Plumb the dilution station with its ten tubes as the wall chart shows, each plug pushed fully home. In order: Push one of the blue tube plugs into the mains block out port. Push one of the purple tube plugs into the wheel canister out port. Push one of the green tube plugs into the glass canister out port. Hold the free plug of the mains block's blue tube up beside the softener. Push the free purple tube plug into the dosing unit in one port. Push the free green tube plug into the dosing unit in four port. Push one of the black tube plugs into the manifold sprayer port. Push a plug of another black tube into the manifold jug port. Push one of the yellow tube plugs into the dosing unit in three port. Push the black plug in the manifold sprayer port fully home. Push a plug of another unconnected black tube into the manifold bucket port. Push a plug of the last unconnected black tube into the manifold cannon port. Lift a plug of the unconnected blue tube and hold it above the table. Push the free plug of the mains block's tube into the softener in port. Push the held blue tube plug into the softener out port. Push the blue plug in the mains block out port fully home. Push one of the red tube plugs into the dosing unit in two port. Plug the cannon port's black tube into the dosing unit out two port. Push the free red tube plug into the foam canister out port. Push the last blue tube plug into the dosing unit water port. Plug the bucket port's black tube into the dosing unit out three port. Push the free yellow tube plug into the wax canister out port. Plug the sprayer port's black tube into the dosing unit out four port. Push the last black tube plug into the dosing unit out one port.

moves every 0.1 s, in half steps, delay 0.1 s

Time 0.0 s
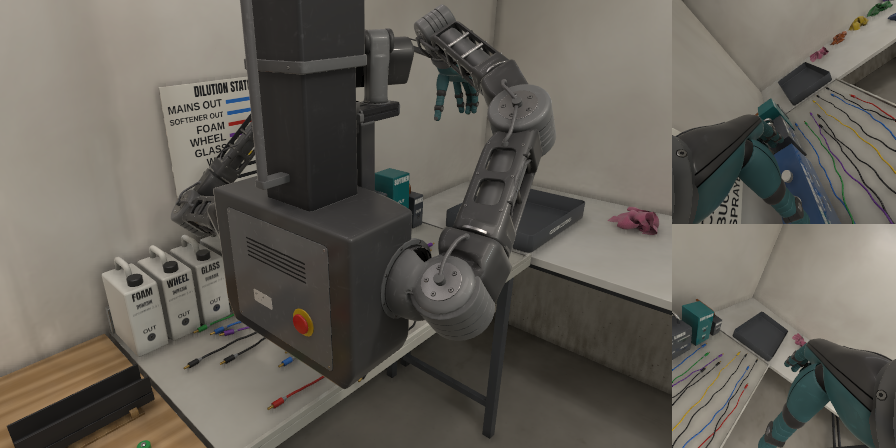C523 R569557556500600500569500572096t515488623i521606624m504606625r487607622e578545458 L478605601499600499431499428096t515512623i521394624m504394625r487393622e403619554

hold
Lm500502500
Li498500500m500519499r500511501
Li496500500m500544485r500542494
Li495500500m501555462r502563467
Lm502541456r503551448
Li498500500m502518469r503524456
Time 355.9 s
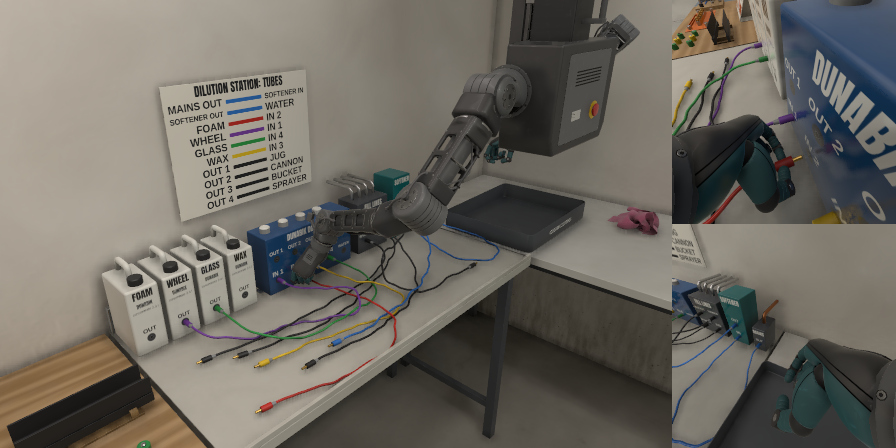C523 R645634699485589456425519564011t517529606i518565608m507543574r490540566e735523697 L470690590496587549566466567002t518465605i520442607m506454563r489457556e546606520

L491500511
L495500507
hold
hold
Lt501491496i501509495m500501500
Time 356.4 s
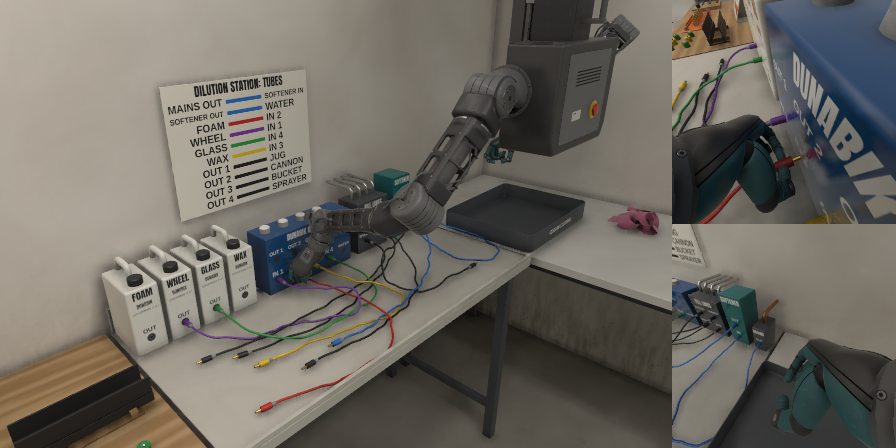C523 R645634699485589456425519564011t517529606i518565608m507543574r490540566e735523697 L468690593496587549566466567002t518465605i520442607m506454563r489457556e545607523

Lt501489494i501511493
Lt502487493i502513492
Li502512493
Lt501493497i501508496
L498500502i502508496
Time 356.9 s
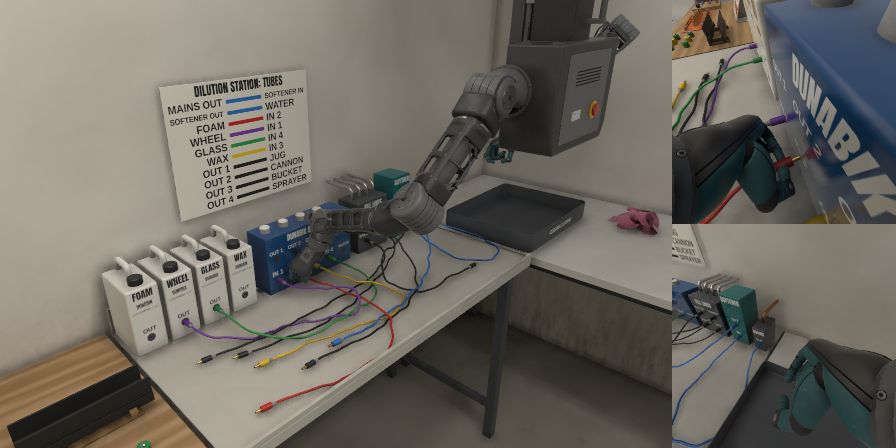C523 R645634699485589456425519564011t517529606i518565608m507543574r490540566e735523697 L468690593496587549566466567001t518465605i518443607m506455563r489457556e545607523

L494496505
L491492509t501491496i502509495
L485488514t502489494i502511493
L484488520t502487493i502513492
L484492520t502485492i502515490
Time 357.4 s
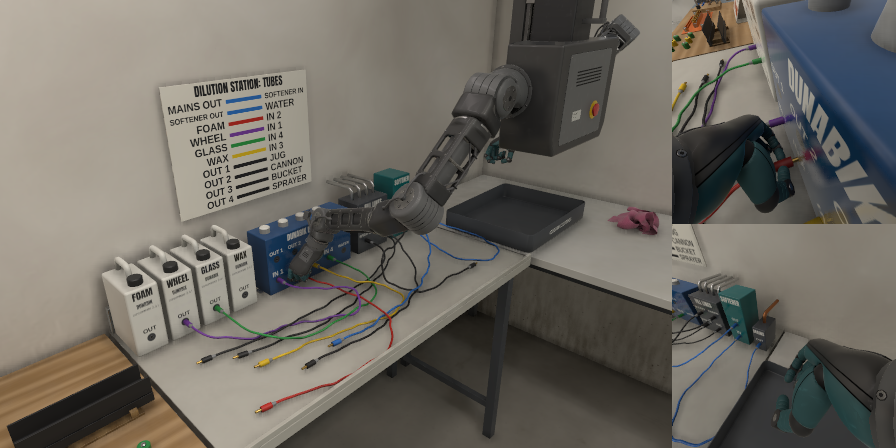C523 R645634699485589456425519564011t517529606i518565608m507543574r490540566e735523697 L467689593496587548566466567002t518465605i520442607m506455563r489457556e545607524

L484492522t503484491i502517488
L484490522t504482490i504518487
L482488522502502502500t505482490
L481488524
L481486526
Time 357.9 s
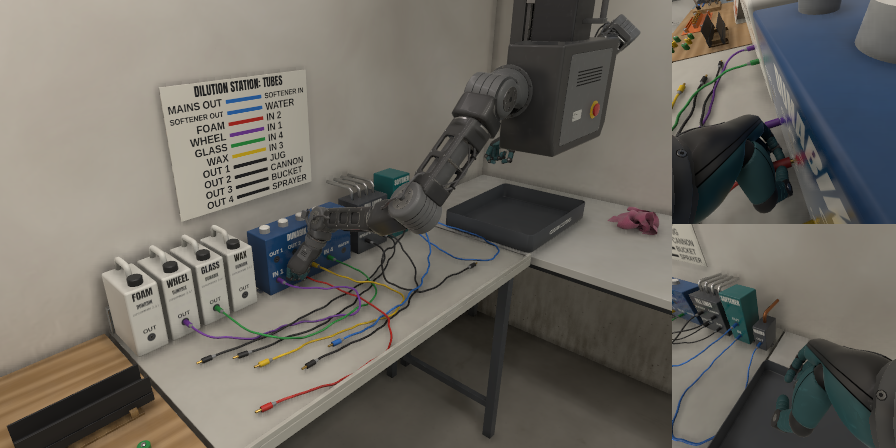C523 R646634699485589456425519564011t517529606i518565608m507543574r490540566e735523697 L466689595496588548566466567001t516464605i518442607m506455563r489457556e544608527

hold
hold
hold
hold
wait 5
L493490509t502491496i502510495e495492492
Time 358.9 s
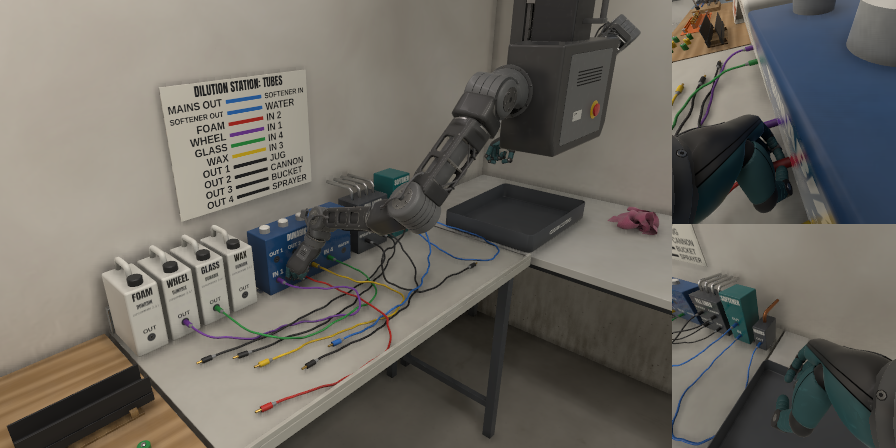C523 R646634699485589456425519564011t517529606i518565608m507543574r490540566e735523697 L466689595496588548566466567000t516464605i518442607m506455563r489457556e544608527

L502490496t499500500i500501500
L510472481500502502500t500503501i500498500
L519450468496502504500t500501499i500500499
L540436465489504511500t500503500i500499499m500500501
L561432473484508518500t501505500i499495500m500501505r500502505
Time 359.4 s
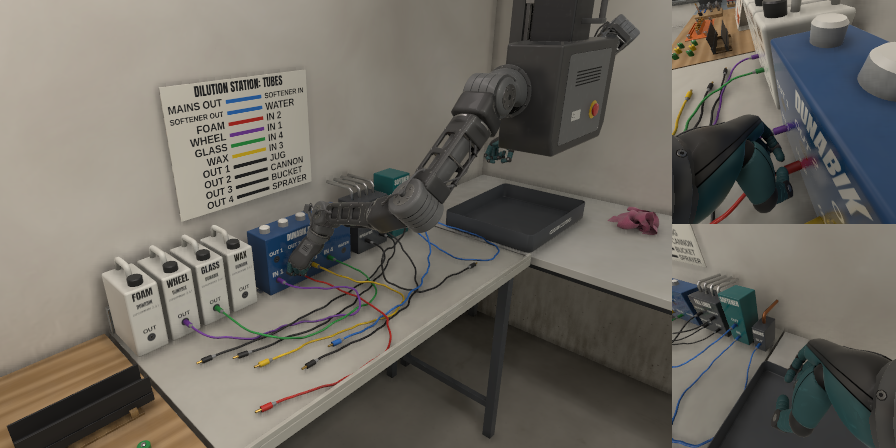C523 R645634699485589456425519564011t517529606i518565608m507543574r490540566e735523697 L469682590494588547568469567003t515465605i518440607m506455563r489457556e544604520

L576430481480510522500t501505501m500502507r501503506e511454436
L583430485479510525500t502504501m500502508r501502508e508454445
L590436492480512522500m500500506e507458455
L595444499486516518500m500499504r500500504
L599456507491518511500
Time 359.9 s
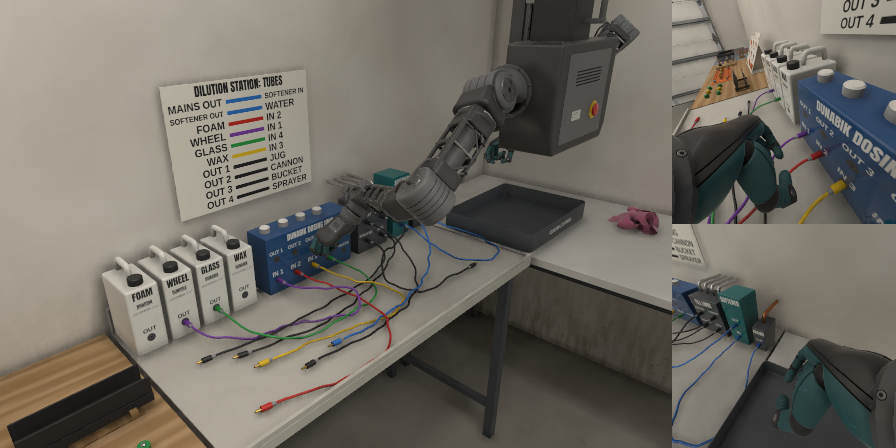C523 R645634699485589456425519564011t517529606i518565608m507543574r490540566e735524697 L489664586479592534578494563010t517471606i518435608m506457572r490460564e547593504

L602466511493520507500m500500502
L605474518496522502500e506482481
L605478522498522500500e504486485
L605480522500524500500
L607482524500526500500
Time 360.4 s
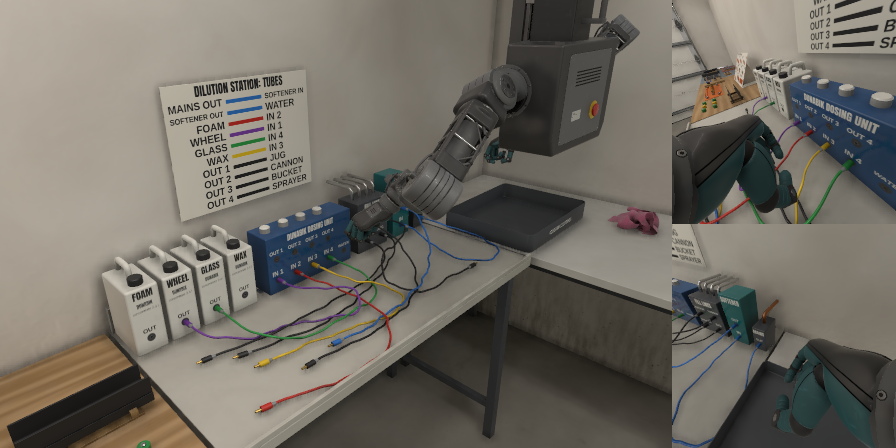C523 R645634699485589456425519564011t517529606i518565608m507543574r490540566e735523697 L517655589481592534588501547010t517471606i518435608m507457574r490460566e549587498

L605490524500526498500
L602496529500528498500
L600504531500532500500e520522502
L598510533500536500500e521524504
L597516535500538500500e523528505
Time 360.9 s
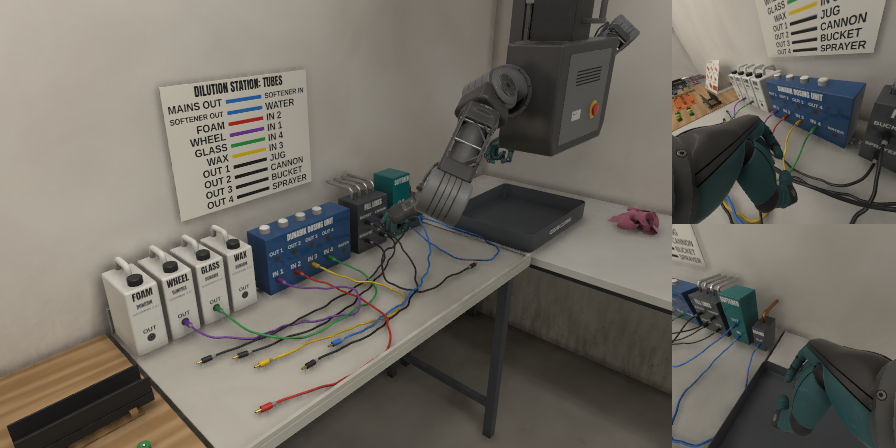C523 R645634699485589456425519564011t517529606i518565608m507543574r490540566e735524697 L545654596491592538598501522010t517471606i518435608m507457574r490460566e555591496

L597520537502538498500e527530509
L595524538502538498500e527530511
L593526536500540500500e526528513
L588532532500540500500e522526514
L584538527500538498500e517522512
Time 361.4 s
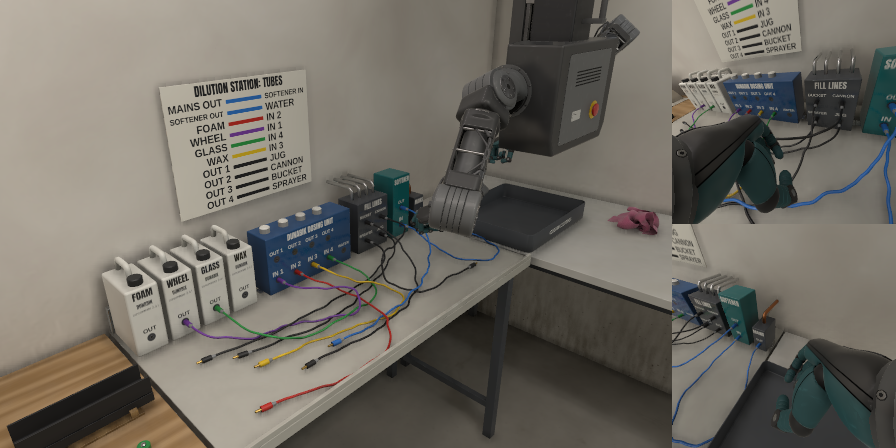C523 R645634699485589456425519564011t517529606i518565608m507543574r490540566e735523697 L570659606505592538599501486010t517471606i518435608m507457574r490460566e562599499

L573544522500536498500e511518511
L562546515500534498500e507514511
L555552510500532500500e503512510
L553556508500532500500
L551560506500532498500
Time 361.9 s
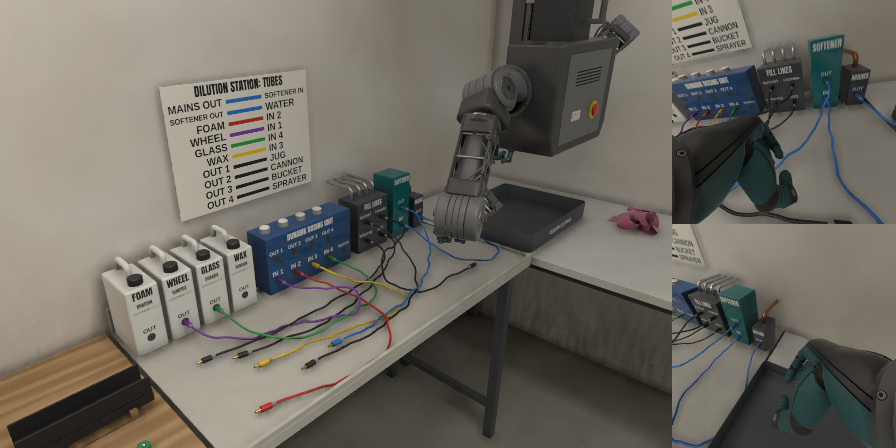C523 R645634699485589456425519564011t517529606i518565608m507543574r490540566e735523697 L589672610516592535590501456010t517471606i518435608m507457574r490460566e565604502

L549560505502532498500
L549560503502532498500
L547558503500530500500
L537548506500524500500
L527534503500518498500
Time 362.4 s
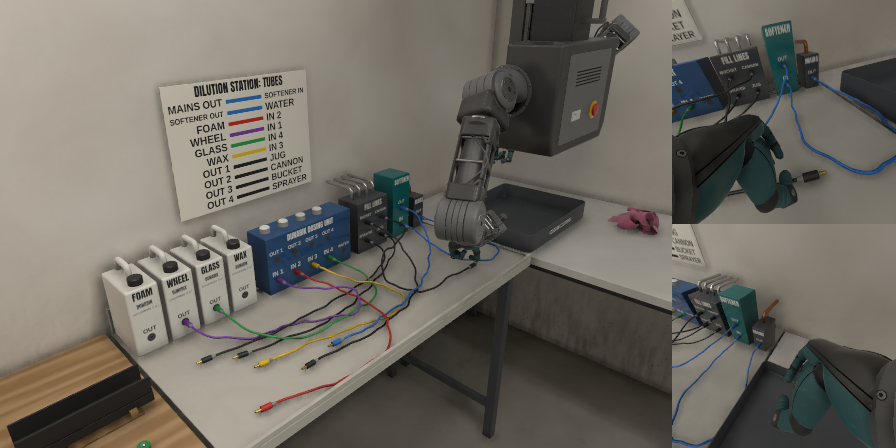C523 R645634699485589456425519564011t517529606i518565608m507543574r490540566e735523697 L602688611526592529574500433010t517471606i518435608m507457574r490460566e567608506

L512516501
L504506500
hold
hold
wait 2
L506508513500502500500
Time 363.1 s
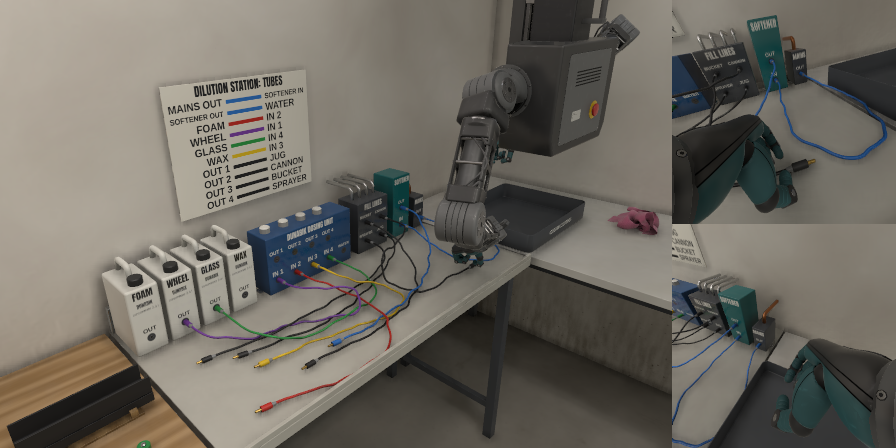C523 R645634699485589456425519564011t517529606i518565608m507543574r490540566e735523697 L605691611528592528570500429010t517471606i518435608m507457574r490460566e567610508

L511516525500504500500e503518524
L513526529502506500500
L508532521502504498500
L505534509
L502530504
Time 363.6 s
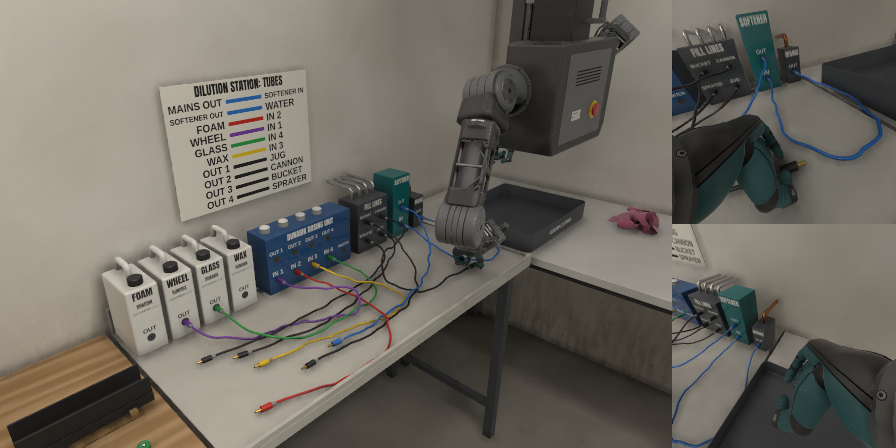C523 R645634699485589456425519564011t517529606i518565608m507543574r490540566e735524697 L607695616529592527568500426010t517471606i518435608m507457574r490460566e569614513

L500518502
hold
Lt499496501i500503501
hold
Li500503501
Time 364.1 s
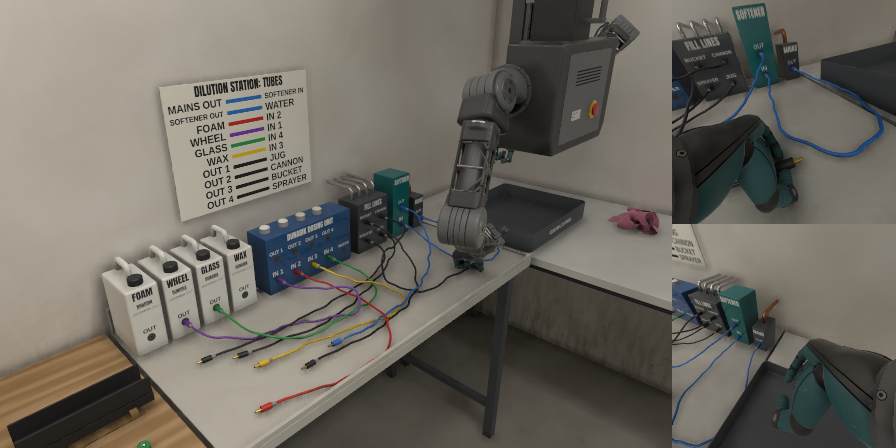C523 R645634699485589456425519564011t517529606i518565608m507543574r490540566e735524697 L607699617530591528568500426009t518471605i518436606m507457574r490460566e570615514

Lt499497501i500504501
Lt499503501
Lt499503501i500504501
Li500504501
hold
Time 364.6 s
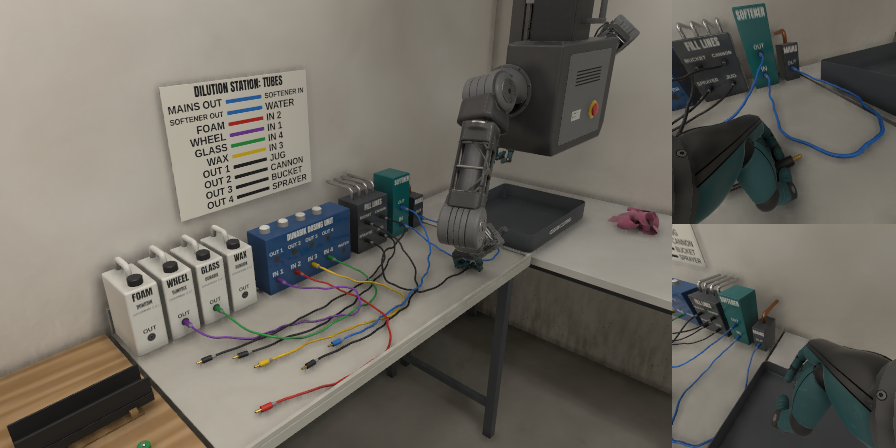C523 R645634699485589456425519564011t517529606i518565608m507543574r490540566e735524697 L607699618530591528568500426005t519469605i518441607m507457574r490460566e570615514

Lt499497500i500501500
Lt500489496i501508495m500500497r500500498
Lt501482492i503514491r500500497
Lt502482491i504516490m500500497
L500498496t502482491i504518490m500500497r500500497
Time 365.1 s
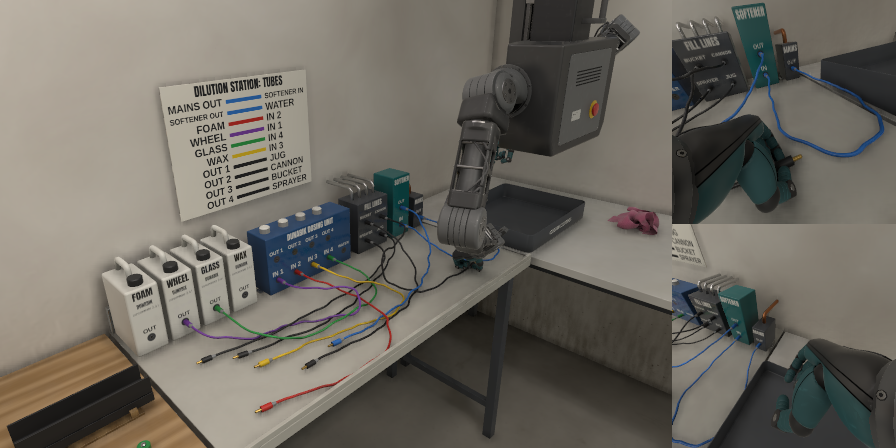C523 R645634699485589456425519564011t517529606i518565608m507543574r490540566e735524697 L607699617530591528568500426001t519466604i519443605m507457572r490460564e570615514

L500480496m500500497r500500497
L500460496500498500500m500500497
L495448494502494500500t501486493i503515491m500500497r500500497
L490450487506484499500t500490496i502511494m500500497e497480474
L483456478508474497500t500494497i502509496m500500497r500499497
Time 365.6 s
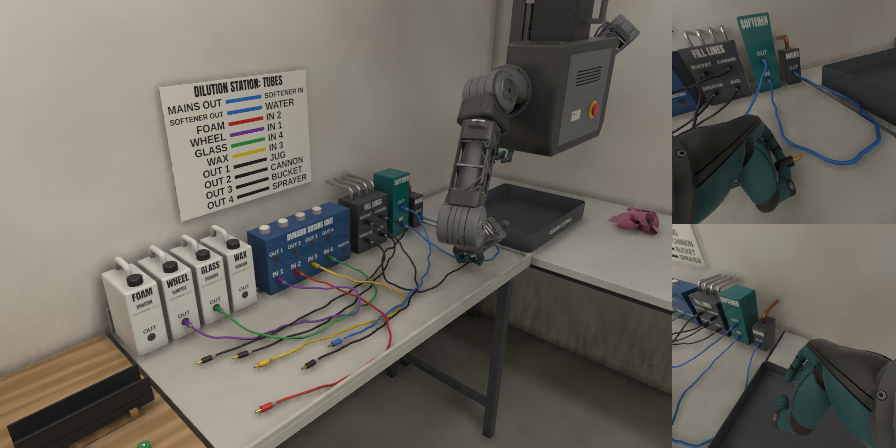C523 R645634699485589456425519564011t517529606i518565608m507543574r490540566e735523697 L607692616530591528569500428000t519465605i519443607m507457568r490460560e569613511

L481460472509466495500t500492496i502510495m500500497
L481462472512464497500t501493496i502509495r500499498
L483464472512464497500t501491495i502511493m500499498r500499499
L481464472510464497500t501489494i502513492r500499499
L481464472510462497500m500499499r500499499
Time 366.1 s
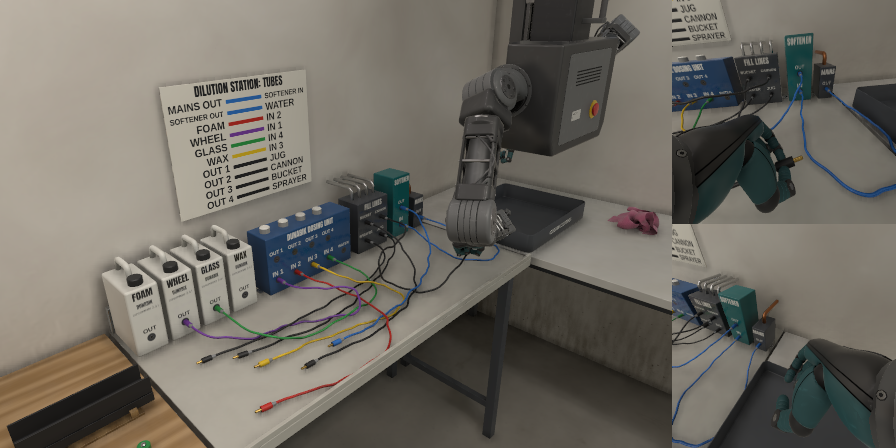C523 R645634699485589456425519564011t517529606i518565608m507543574r490540566e735523697 L603682611523588542585502448001t518466606i519443608m507457564r490459557e573607502

L481464472512462497500m500499499r499499499e518484478
L483464472512464497500t502487492i500515490
L479466472510464497500t503485491i501516489r500499500
L479468472510462497500t503483490i501518487
L475472473510462499500t503482489i504518487
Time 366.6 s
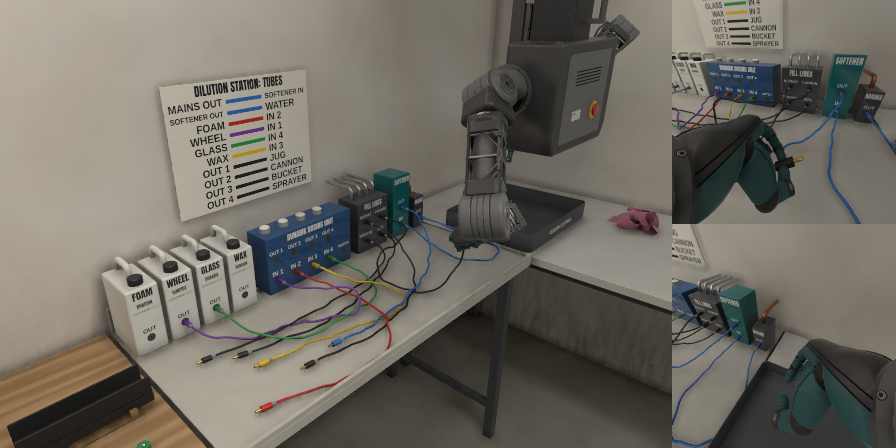C523 R645634699485589456425519564011t517529606i518565608m507543574r490540566e735523697 L596671603509582557598502483001t518465605i519443607m507455562r489457555e578602496

L470474469510464499500t502484491i504517489
L464478468508464501500t502486492i503515490
L460482466508464503500t501490495i502511493m500500499r500500499
L458486466508462503500t501492496i502510494
L458488464508462503500t501494497i502509495e511494495
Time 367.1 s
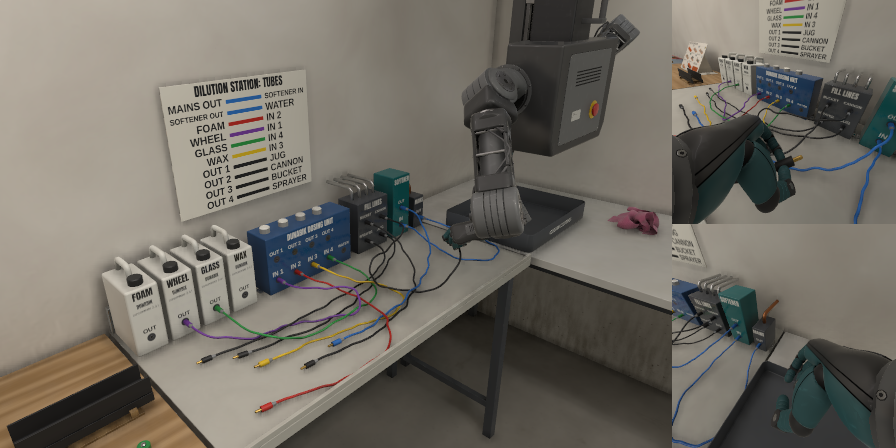C523 R645634699485589456425519564011t517529606i518565608m507543574r490540566e735523697 L587664596489576564599501516001t518465605i519443607m507455562r490456555e583598492

L456488465509462505500m500500501r500500501e510496497
L454488465507462505500t501493497
L456488465506462503500
L454488465506464503500
L448488466506466503500
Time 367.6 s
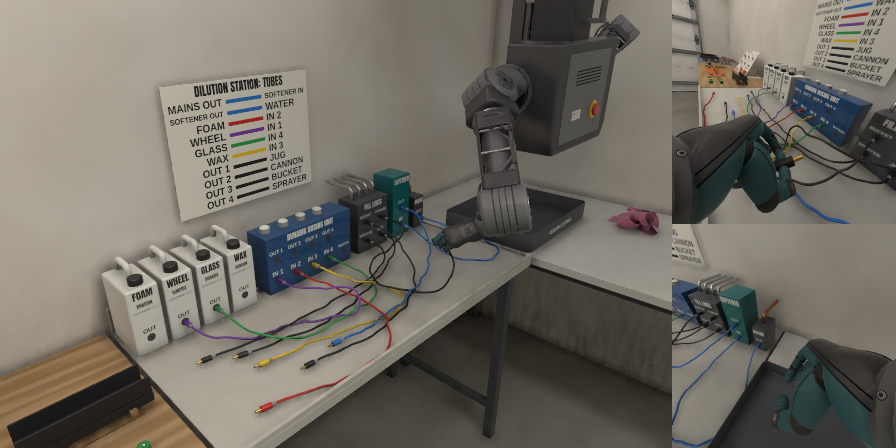C523 R645634699485589456425519564011t517529606i518565608m507543574r490540566e735524697 L574661586465571561587501549002t519466606i519443608m507455562r490456556e586597490

L440488465504468502500
L433490463502472500500e485490494
L423488460500476500500e471484489
L413488459500480498500
L407488460498482496500
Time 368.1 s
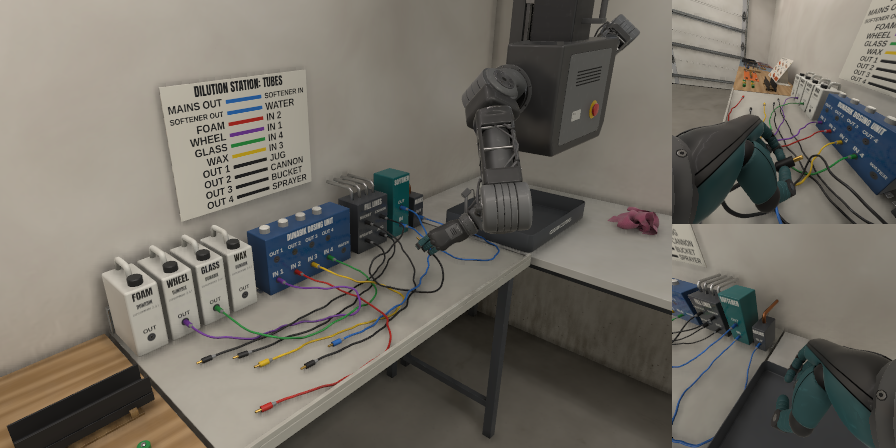C523 R645634699485589456425519564011t517529606i518565608m507543574r490540566e735523697 L556658576449569551571500571002t519466606i519443608m507455562r490456556e584594488

L403490461496486496500
L399490463495488494500t502491495i502511493
L398492469493490493500t501491496i501510494e473474493
L397496481491494491500t501491495i500511493e508498499
L396502492489496489500t501489494i500513491e531526509
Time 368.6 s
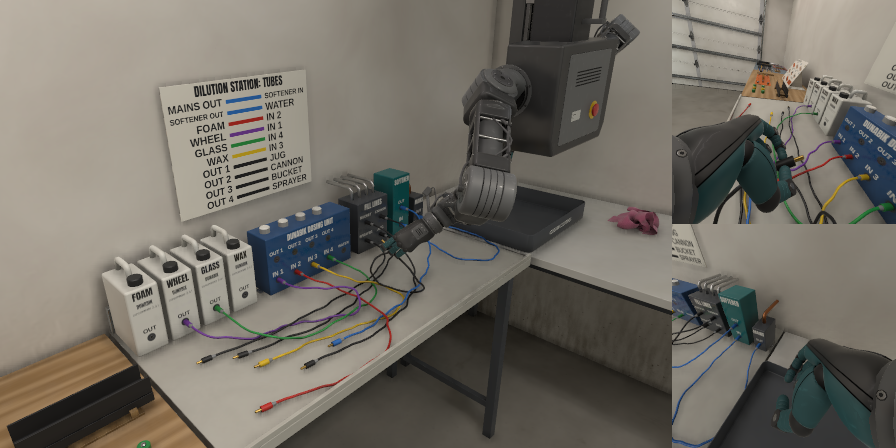C523 R645634699485589456425519564011t517529606i518565608m507543574r490540566e735523697 L533656567446572543562499578002t519466606i522443608m507455562r490456556e573585485

L396506502489500487500t501486493i503514491e529548521
L393510514488504483500t501485492i503516490e496554535
L396514524490506481500t502483490i504518488e454542539
L399514531492508479500t502482489i504518487e428526540
L409518532495508476500e424518541
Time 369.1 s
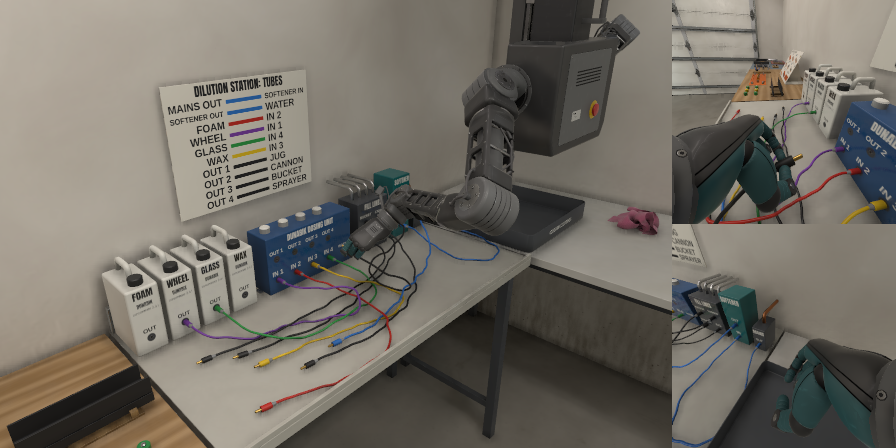C523 R645634699485589456425519564011t517529606i518565608m507543574r490540566e735523697 L503658568457583535562499578001t519466605i519443607m507455562r490456556e574595491

L419524535503508473500t501482490e432516540
L430528536509506471500e442514541
L436530539515506470500e448514542
L442530541517506472500
L448530538515504474500
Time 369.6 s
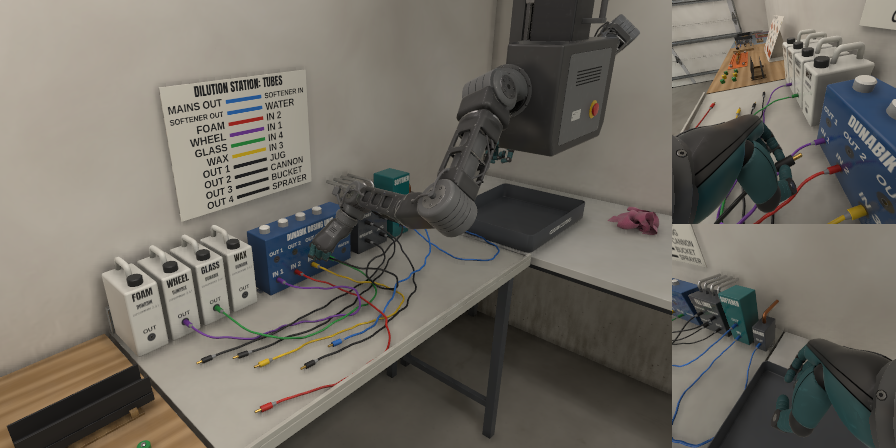C523 R645634699485589456425519564011t517529606i518565608m507543574r490540566e735523697 L483665578481590540565481573001t520465605i519443607m507455562r490456556e557599502

L456524535512504483500
L465518532507502491500
L478512521
L491506509t501484492i504517489
Lt500489494i503513492m500500499r500500499
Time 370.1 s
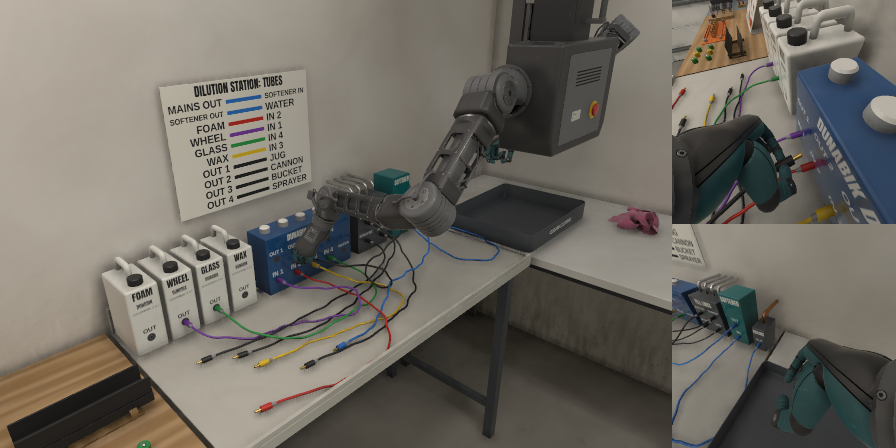C523 R645634699485589456425519564011t517529606i518565608m507543574r490540566e735523697 L473671587495588548563466569001t520465605i519443607m507455562r490456556e550604513

Lt500493497i502509495
Lt499494497
hold
Lm500500501r500500501
hold
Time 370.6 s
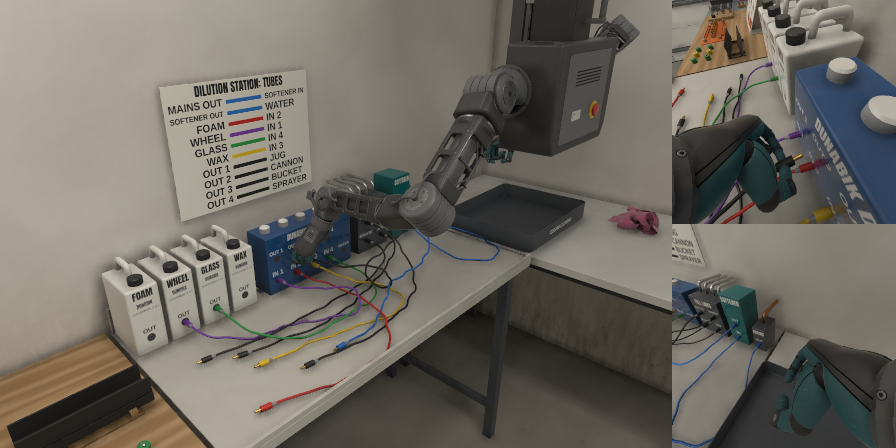C523 R645634699485589456425519564011t517529606i518565608m507543574r490540566e735523697 L472671587495588548563466569002t519466606i519443608m507455562r490457555e550604513

hold
hold
hold
hold
hold
